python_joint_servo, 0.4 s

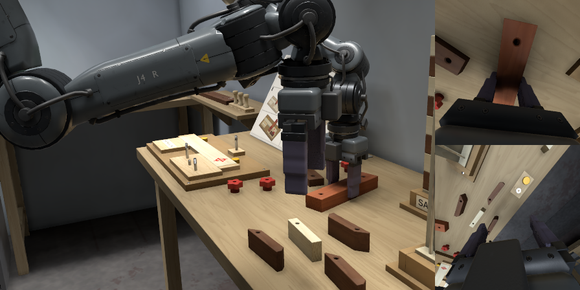R joints 12 -4 -27 97 6 -110 22, 451 -49 999, 0 0 -100, 0 -100 0, 94. L joints 32 45 -58 71 -62 -29 -22, 431 361 821, 0 0 -100, 88 -47 0, 45. Torso joints 757. Base. Camera 610 -675 1222, -41 87 -27, 91 41 -6
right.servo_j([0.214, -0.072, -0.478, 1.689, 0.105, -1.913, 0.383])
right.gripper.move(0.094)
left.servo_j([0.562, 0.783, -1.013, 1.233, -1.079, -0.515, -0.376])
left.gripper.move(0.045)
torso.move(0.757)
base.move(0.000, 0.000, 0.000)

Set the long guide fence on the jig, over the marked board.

right.servo_j([0.213, -0.072, -0.479, 1.690, 0.105, -1.913, 0.384])
left.servo_j([0.515, 0.915, -0.969, 1.457, -1.157, -0.519, -0.263])
left.gripper.move(0.035)
